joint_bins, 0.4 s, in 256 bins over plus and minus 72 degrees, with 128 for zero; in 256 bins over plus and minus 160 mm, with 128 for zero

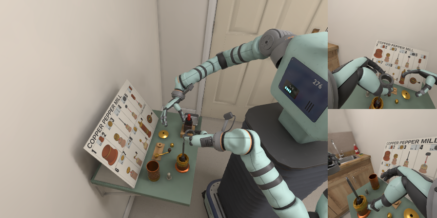R joints 17 50 -26 104 94 -42 43, 457 -163 1033, -7 81 -58, 100 9 0, 70, tips 12 -2 104, 20 80 106, 5 81 105. L joints 30 25 -42 122 35 -75 119, 428 -32 1101, 14 -81 -57, -98 -18 2, 22, tips 13 -15 104, 13 -61 105, 5 -38 53. Torso joints 389. Base. Camera 595 397 1686, -12 -70 -70, -98 20 -3

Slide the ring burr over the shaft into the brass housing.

128 128 128 128 128 128 128 221 128 128 128 128 128 128 128 128 128 128 127 126 116 122 142 122 21 128 128 128 128 128 128 128 128 128 128 128 128 128
